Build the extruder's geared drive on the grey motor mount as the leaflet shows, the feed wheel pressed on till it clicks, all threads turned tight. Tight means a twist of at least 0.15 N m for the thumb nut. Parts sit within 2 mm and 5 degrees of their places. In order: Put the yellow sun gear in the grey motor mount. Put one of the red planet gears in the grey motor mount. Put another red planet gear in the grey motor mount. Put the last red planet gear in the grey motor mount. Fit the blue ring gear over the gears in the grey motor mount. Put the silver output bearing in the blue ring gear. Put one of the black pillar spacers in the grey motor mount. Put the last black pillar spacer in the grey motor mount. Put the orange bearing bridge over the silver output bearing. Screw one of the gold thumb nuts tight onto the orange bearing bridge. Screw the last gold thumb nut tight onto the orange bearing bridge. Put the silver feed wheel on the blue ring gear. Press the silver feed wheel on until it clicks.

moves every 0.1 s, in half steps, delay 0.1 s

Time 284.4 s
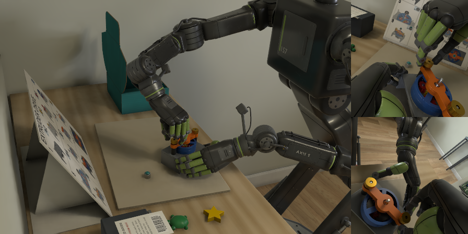C528 R508654501501600500587499450016t515525624i515569626m506544574r490540566l478539560e517599577 L521668504437553557567501574096t517515621i522389621m505390624r489397622l472396603e643657486

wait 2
R501498502
Lt498489502i499514504
hold
R501500502
hold
R501498502t500504500i500494500
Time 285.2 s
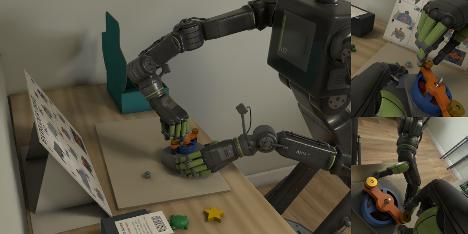C528 R508654502500600500586500450016t515525624i515569626m506544574r490540566l478539560e517599577 L521668504437553557567501574096t517515621i522389621m505390624r489397622l472396603e643657486

hold
Rt500504500i500494499
Rt500504500i500498499
hold
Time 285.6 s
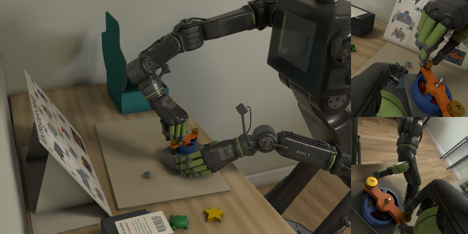C528 R508654502500600500586500450010t515529624i515564626m506544574r490540566l478539560e517599577 L521668504437553557567501574096t516515621i522389621m506390624r489397622l472396603e643657486

Rt500503500
Rt500504500i500501500
Rt500499500
Rt500503499i501495499m500500499l500500499
Rt500508497i501490497m500500497r500500497l501500498
R501498502500506500500t501511497i502488497l501501497
